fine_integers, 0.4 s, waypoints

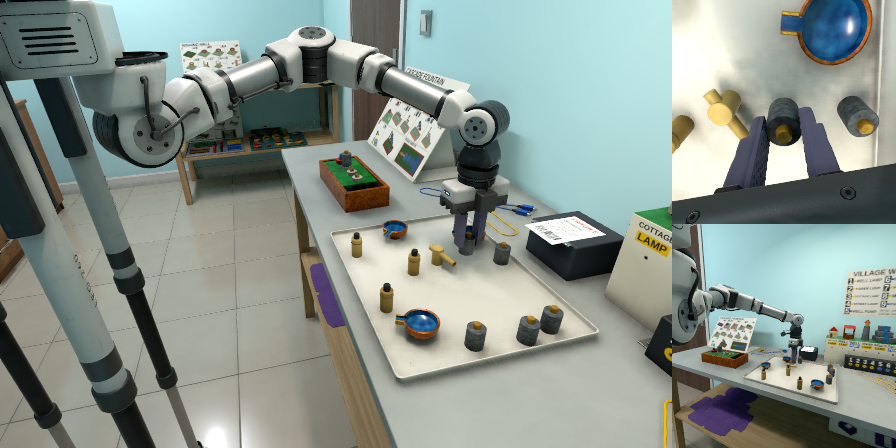R 772 -160 859, 1 1 -100, 100 -8 1, 26. Base. Camera 315 -689 1262, 29 83 -48, 93 -35 -4
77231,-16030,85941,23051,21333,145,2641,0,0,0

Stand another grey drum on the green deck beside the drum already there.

75015,-2055,89131,23065,21353,7,1443,-15,-6,0
